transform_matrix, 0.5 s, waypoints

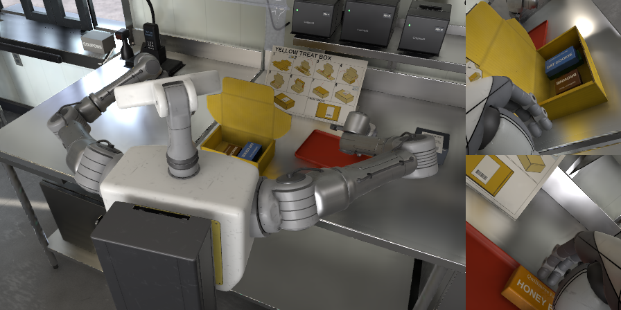R 786 -421 26, 12 -15 -98, 94 -30 16, 60, tips 12 13 134, 25 89 135, 7 90 135, -11 90 132. L 659 267 148, 9 1 -100, -17 98 0, 37, tips 14 -24 134, 25 -77 135, 7 -78 135, -11 -78 131. Base. Camera -537 -279 973, 75 22 -62, 27 -96 -1
right matrix: 0.316 0.941 0.117 0.786 0.943 -0.298 -0.147 -0.421 -0.104 0.157 -0.982 0.026; gripper: 0.060; thumb: 0.012 0.013 0.134; index: 0.025 0.089 0.135; middle: 0.007 0.090 0.135; ring: -0.011 0.090 0.132
left matrix: -0.981 -0.175 0.087 0.659 -0.174 0.985 0.012 0.267 -0.088 -0.003 -0.996 0.148; gripper: 0.037; thumb: 0.014 -0.024 0.134; index: 0.025 -0.077 0.135; middle: 0.007 -0.078 0.135; ring: -0.011 -0.078 0.131
base: 0.000 0.000 0.000

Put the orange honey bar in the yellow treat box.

right matrix: 0.318 0.940 0.122 0.787 0.942 -0.299 -0.152 -0.421 -0.107 0.164 -0.981 0.024; gripper: 0.050; thumb: 0.013 0.017 0.134; index: 0.025 0.083 0.135; middle: 0.007 0.085 0.135; ring: -0.011 0.084 0.132
left matrix: -0.981 -0.174 0.086 0.660 -0.174 0.985 0.013 0.267 -0.087 -0.002 -0.996 0.147; index: 0.025 -0.078 0.135; ring: -0.011 -0.079 0.131
